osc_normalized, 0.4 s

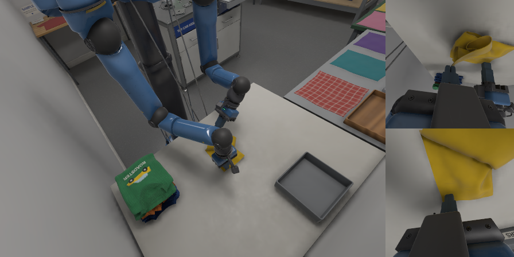R 474 -74 20, 1 4 -100, 10 99 4, 0. L 337 8 93, -6 -60 -80, 99 -10 0, 1. Base. Camera 760 -329 796, -56 28 -78, 61 77 -16

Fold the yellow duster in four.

[0.000, -0.006, -0.011, 0.000, 0.000, 0.000, 1.00, 0.000, 0.000, 0.000, 0.000, 0.000, 0.000, 0.99, 0.000, 0.000, 0.000]
